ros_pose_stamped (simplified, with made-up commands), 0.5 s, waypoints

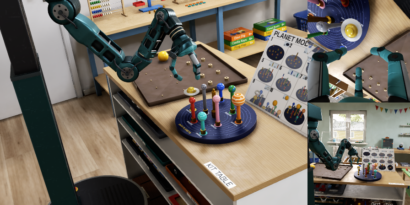R 483 -226 144, 14 -8 -99, -23 97 -11, 69, tips 0 -43 152, 37 21 153, -37 22 153. Base. Camera -9 -1519 755, 22 86 -46, 94 -31 -12
pose: {position: {x: 0.4830, y: -0.2260, z: 0.1438}, orientation: {x: -0.119, y: 0.989, z: -0.050, w: 0.067}}
gripper: {position: 0.0692}
thumb: {thumb_x: 0.0000, thumb_y: -0.0429, thumb_z: 0.1524}
index: {index_x: 0.0369, index_y: 0.0213, index_z: 0.1527}
middle: {middle_x: -0.0374, middle_y: 0.0216, middle_z: 0.1528}
base: {forward: 0.0000, left: 0.0000, turn_left: 0.000}

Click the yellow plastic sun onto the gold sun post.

pose: {position: {x: 0.5385, y: -0.0289, z: 0.1226}, orientation: {x: -0.356, y: 0.899, z: -0.105, w: 0.231}}
gripper: {position: 0.0698}
index: {index_x: 0.0372, index_y: 0.0216, index_z: 0.1527}
middle: {middle_x: -0.0377, middle_y: 0.0219, middle_z: 0.1529}
base: {forward: -0.0002, left: 0.0000, turn_left: 0.000}
